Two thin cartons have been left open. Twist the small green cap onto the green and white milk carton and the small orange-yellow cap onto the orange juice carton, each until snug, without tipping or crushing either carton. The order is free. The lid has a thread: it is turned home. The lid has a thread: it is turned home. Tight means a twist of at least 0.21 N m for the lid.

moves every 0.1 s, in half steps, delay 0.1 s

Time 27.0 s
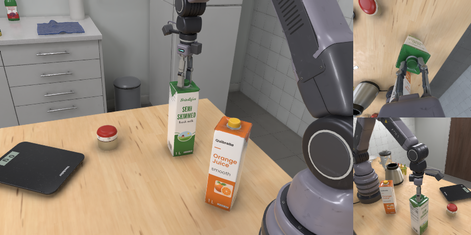C530 R504579440499600501556500583026

hold
R503520495
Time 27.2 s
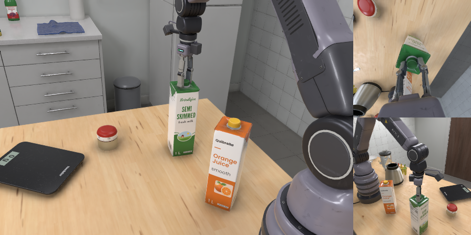C530 R504579440499600501558500581026

R501522496498504499500
R501522496498506499500
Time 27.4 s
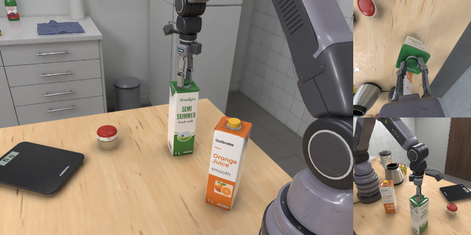C530 R504579440499600501558500581026

R501522496498508499500
R503522495498510501500
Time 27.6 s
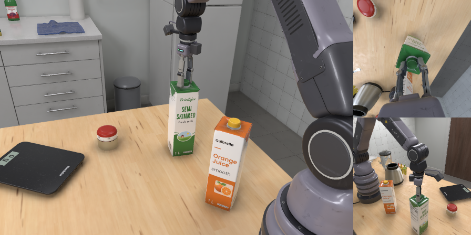C530 R504579440500600501560500580026

R503522497498508501500
R503522497498506499500
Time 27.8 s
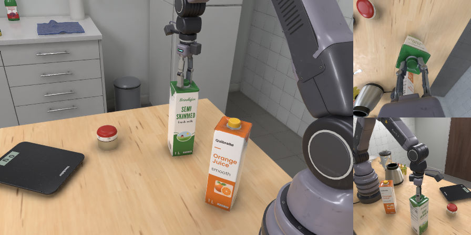C530 R504579440499600501562500578026

R501522498498506499500
hold
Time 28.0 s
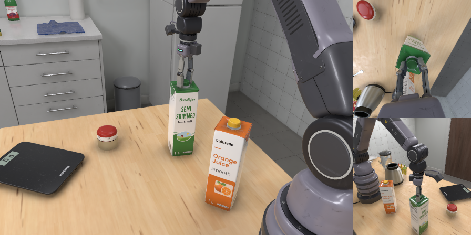C530 R504579440499600501564500577026

R503520495499504498500
hold
